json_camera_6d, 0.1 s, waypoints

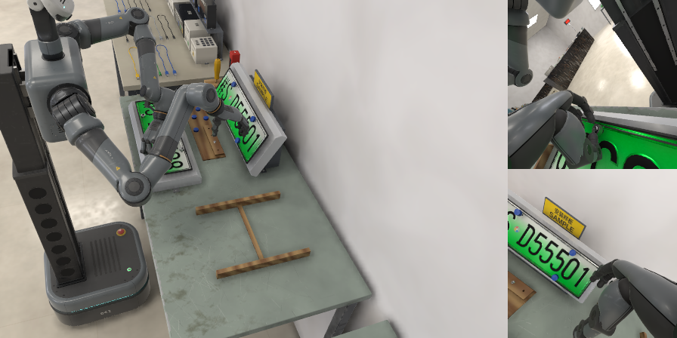R -92 -137 1501, -12 65 75, 92 -21 33, 80, tips 17 -2 124, 28 95 125, 6 95 125, -17 95 121. L -391 -62 1664, 2 81 59, 40 -55 74, 7, tips 17 -29 108, 25 -63 109, 6 -44 74, -13 -40 67. Base. Camera 1209, 9 -72 -69
{"right": {"position": [-0.092, -0.137, 1.501], "rotation": [-0.374, -0.726, 0.578, 0.920, -0.211, 0.329], "gripper": 0.080, "thumb": [0.017, -0.002, 0.124], "index": [0.028, 0.095, 0.125], "middle": [0.006, 0.095, 0.125], "ring": [-0.017, 0.095, 0.121]}, "left": {"position": [-0.391, -0.062, 1.664], "rotation": [-0.918, -0.217, 0.331, 0.395, -0.545, 0.739], "gripper": 0.007, "thumb": [0.017, -0.029, 0.108], "index": [0.025, -0.063, 0.109], "middle": [0.006, -0.044, 0.074], "ring": [-0.013, -0.040, 0.067]}, "base": [0.000, 0.000, 0.000]}

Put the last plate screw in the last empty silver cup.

{"right": {"position": [-0.092, -0.137, 1.502], "rotation": [-0.373, -0.727, 0.577, 0.920, -0.207, 0.334], "gripper": 0.081, "thumb": [0.017, -0.002, 0.124], "index": [0.028, 0.095, 0.125], "middle": [0.006, 0.095, 0.125], "ring": [-0.016, 0.095, 0.121]}, "left": {"position": [-0.301, -0.100, 1.706], "rotation": [-0.966, -0.122, 0.229, 0.256, -0.589, 0.766], "gripper": 0.008, "thumb": [0.017, -0.030, 0.108], "index": [0.025, -0.064, 0.109], "middle": [0.006, -0.044, 0.075], "ring": [-0.013, -0.040, 0.066]}, "base": [0.000, 0.000, 0.000]}
